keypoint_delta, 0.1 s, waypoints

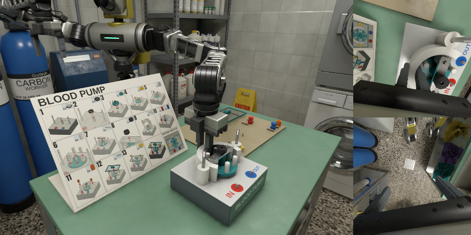R -505 126 919, 0 100 0, 96 0 -29, 110. L 82 334 543, 3 100 7, 71 2 -70, 17. Base. Camera 440, 0 40 92, 100 -1 0

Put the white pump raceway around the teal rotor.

R500500500500500500500500500 L501503499486500514510500490 B500500500
